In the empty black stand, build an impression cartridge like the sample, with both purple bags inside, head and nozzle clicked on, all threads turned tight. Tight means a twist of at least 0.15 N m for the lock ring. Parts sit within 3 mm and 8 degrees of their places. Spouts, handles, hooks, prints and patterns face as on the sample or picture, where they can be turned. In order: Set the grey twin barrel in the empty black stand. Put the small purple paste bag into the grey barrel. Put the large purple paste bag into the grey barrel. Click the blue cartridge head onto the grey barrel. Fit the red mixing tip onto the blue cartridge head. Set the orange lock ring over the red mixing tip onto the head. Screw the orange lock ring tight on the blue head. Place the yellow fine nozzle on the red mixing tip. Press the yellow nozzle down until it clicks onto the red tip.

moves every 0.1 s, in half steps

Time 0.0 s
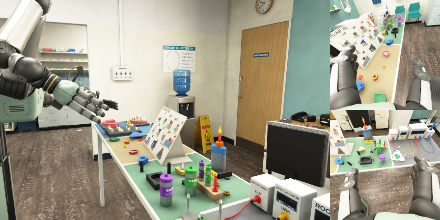C510 R445536438579557523534491406126t500425645i523574647m500574647r477574647e384442470 L401571641567532433426525438126t500576645i523426647m500426647r477426647e279559672

R498498499 L498498499
R498494499 L498494499
R498484499e502486501 L498484499e502484501
R496470499e503470499 L498468499e500468500
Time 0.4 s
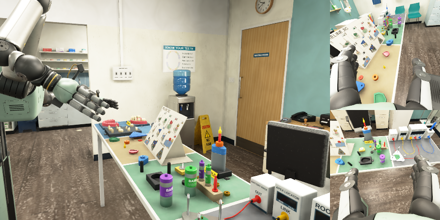C510 R445534438579557523534491406126t500425645i523574647m500574647r477574647e384441470 L401569642567531432426525438126t500576645i523426647m500426647r477426647e279558672

R497458497e500460500 L496456499e502458501
R497448497e497456508 L497446497e501456503
R498450499e498458506 L499450497e504458501
R498458499e502460501 L498458499e502460501
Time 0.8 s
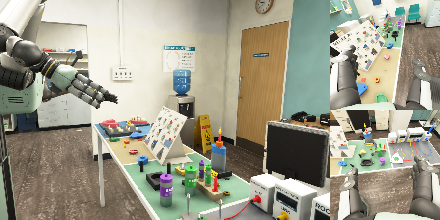C510 R445523438579557523534491406126t500425645i523574647m500574647r477574647e383431471 L401558641567532433426525438126t500576645i523426647m500426647r477426647e280549672

R498462499e503460499 L498462499e500460500
R499458497e502460501 L498458499e502458501
R499456497e499458502 L498454499e502458501
R496458499e500458500 L498456499e502458501
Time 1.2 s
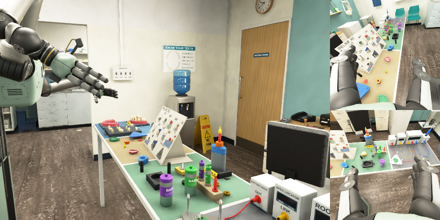C510 R445514438579557523534491406126t500425645i523574647m500574647r477574647e383422471 L401549642567532433426525438126t500576645i523426647m500426647r477426647e280540672

R496460499e503460499 L496458499e500458500
R496460499e503460499 L496460499e500460500
R499466497e506462496 L499466497e501460498
R499480497e507472492 L499480497e501470498
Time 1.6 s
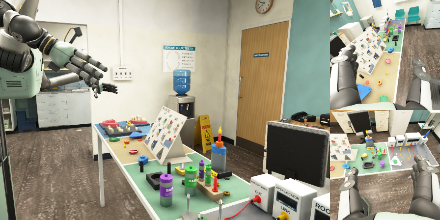C510 R445507438579557523534491406126t500425645i523574647m500574647r477574647e384414470 L401542642567531433426526438126t500576645i523426647m500426647r477426647e279531672

hold
hold
hold
hold
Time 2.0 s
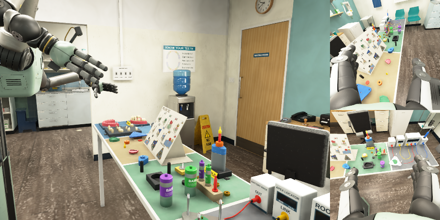C510 R445507438579557523534491406126t500425645i523574647m500574647r477574647e384412470 L401542641567532433426525438126t500576645i523426647m500426647r477426647e279529672

hold
B502499499
B507495497
B516490493
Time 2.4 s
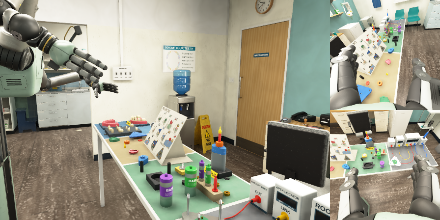C510 R446506437579557522533491406126t500425645i523574647m500574647r477574647e385412469 L402541641566531432425526439126t500576645i523426647m500426647r477426647e281529672

B525484489
B533478485
B540473483
L506498496 B546469480
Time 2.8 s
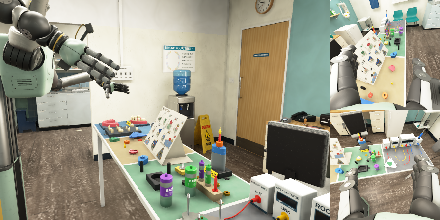C510 R459506426580557519529491405126t500425645i523574647m500574647r477574647e398412462 L426541632563531429422525442126t500576645i523426647m500426647r477426647e303529669

B550466478
B553463476
B555462475
R497498497 B555463475
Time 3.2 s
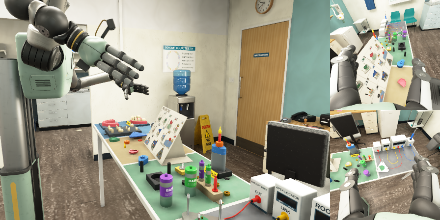C510 R479507408581557513522491403126t500425645i523574647m500574647r477574647e419412449 L460541616558532425418525448126t500576645i523426647m500426647r477426647e339529662

B554463475
B553464476
B549466478
B543471481
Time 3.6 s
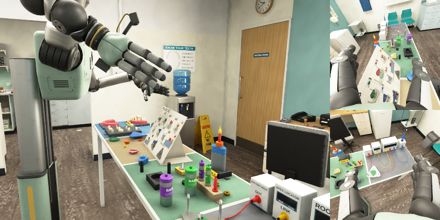C510 R496507390582557507515491402126t500425645i523574647m500574647r477574647e439412435 L491541598552532421415525454126t500576645i523426647m500426647r477426647e374529653

B537475483
B530481486
B523485490
B514491494
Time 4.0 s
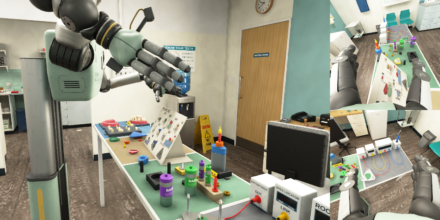C510 R504507380582557504511491401126t500425645i523574647m500574647r477574647e450412425 L507541588549532419413525457126t500576645i523426647m500426647r477426647e394529646

hold
hold
hold
hold
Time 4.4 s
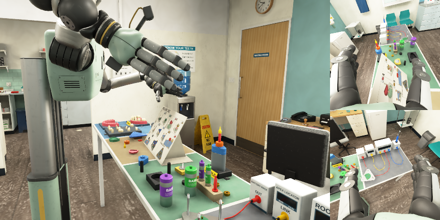C510 R503506380582557504511491401126t500425645i523574647m500574647r477574647e451412424 L507541588549531419413526457126t500576645i523426647m500426647r477426647e396529646

hold
hold
hold
hold
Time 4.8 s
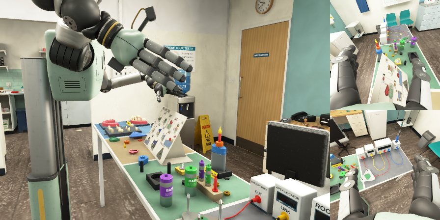C510 R504507379582557504511491401126t500425645i523574647m500574647r477574647e452412425 L508541588549532419413525457126t500576645i523426647m500426647r477426647e397529646

hold
hold
hold
Ri500506498r500506498
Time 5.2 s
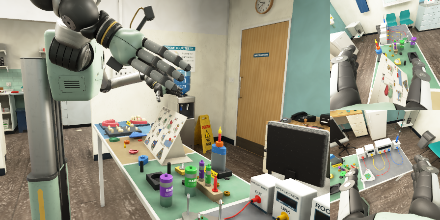C510 R503506380582557504511491401126t500425645i523574647m500574647r477574647e451412425 L507541588549532419413525457126t500576645i523426647m500426647r477426647e397529646

Ri500516492r500516492
Ri500516491r500516491
Ri500522485r500522485
Ri500516489r500516489
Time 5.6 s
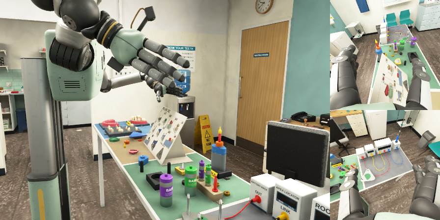C510 R504507380582557504511491401126t500424645i523595635m500574647r477595635e451412425 L508541588549532419413525457126t500576645i523426647m500426647r477426647e397529646

Ri500512491r500512491
hold
hold
Ri500503498r500503498 L499502527503500499500t500498500i500502500m500502500r500502500
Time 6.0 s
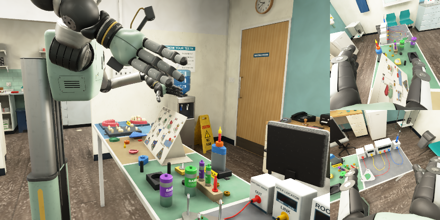C510 R504506380582557504511491401126t500424645i523600632m500574647r477600632e451412425 L508541588549532419413526457126t500576645i523426647m500426647r477426647e397529646

L501504558506502500500t500494500i500506500m500506500r500506500
Ri500502498r500502498 L499508580519506500500t500491500i500509500m500509500r500509500
L495512592532508501500t500490500i500510500m500510500r500510500
L495512594538508501500t500490500i500510500m500510500r500510500
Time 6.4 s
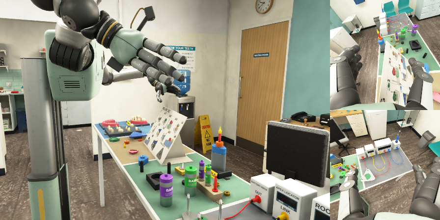C510 R504506380582557504511491401126t500424645i523603629m500574647r477603629e451412424 L508544606546545423412532466111t500566645i523437647m500437647r477437647e398518651

L493512587540508501500t500492500i500510500m500510500r500510500
L491510580542508500500t500493500i500511500m500511500r500511500
L488512576542506500500t500494500i500504500m500504500r500504500
L487514574542504500500t500494500i500504500m500504500r500504500
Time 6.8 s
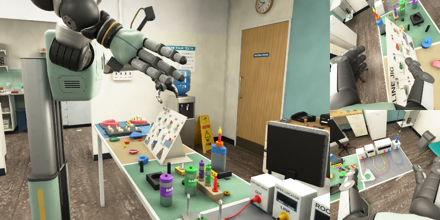C510 R504506380582557504511491401126t500424645i523602629m500574647r477602629e451412424 L506547624542566438410540481094t500558646i523447647m500447647r477447647e401498656

L487514572542504502500t500493500i500503500m500503500r500503500
L487512572541502504500t500493501i500507500m500507500r500507500
L486514569540502506500t500502499i500501500m500501500r500501500e517506500
L484518571540504508500t500501499i500501500m500501500r500501500e523504502
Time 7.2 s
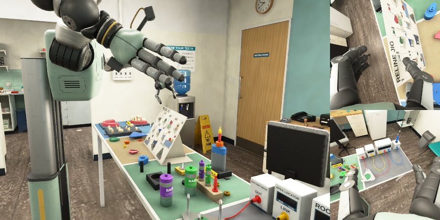C510 R504506380582557504511491401126t500424645i523602629m500574647r477602629e451412425 L504551641539583460409540496086t500554646i523451647m500451647r477451647e403494656

L486518571539504509500t500499499e524508498
L484518571539502509500t500482500i500509500m500509500r500509500e521502501
L482520570539504509500t500498500i500499500m500499500r500499500e515494501
L479522573542504508500t500501500i500498500m500498500r500498500
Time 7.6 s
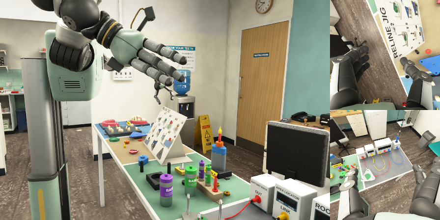C510 R504506380582557504511491401126t500424645i523602629m500574647r477602629e451412425 L500556658531594484406533509076t500547646i523453647m500453647r477453647e406494656

L478524575542504508500
L473532575539504509500
L468536578538504513500
L463544576538506513500
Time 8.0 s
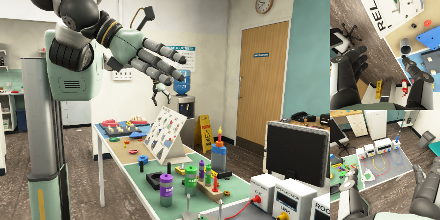C510 R503506380582557504511491401126t500424645i523602629m500574647r477602629e451412425 L494563675523597511404521520084t500551645i523450647m500450647r477450647e407494656

L457556570535508514500
L453568556533510514500
L452580540532510511500
L454592522530510506500
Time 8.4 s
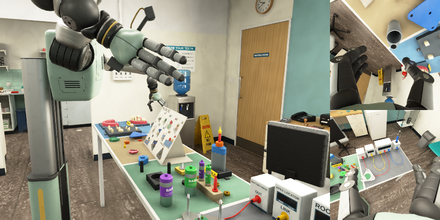C510 R504506380582557504511491401126t500424645i523602629m500574647r477602629e451412425 L484580688515593533405505531084t500552645i523450647m500450647r477450647e403493656

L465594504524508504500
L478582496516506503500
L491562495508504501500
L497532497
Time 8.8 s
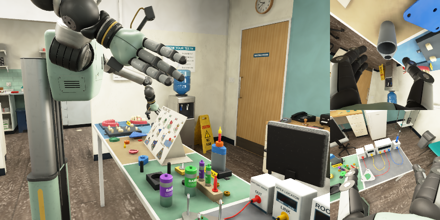C510 R504506380582557504511491401126t500424645i523602629m500574647r477602629e451412425 L480596688515590541406500535084t500552645i523450647m500450647r477450647e403497656

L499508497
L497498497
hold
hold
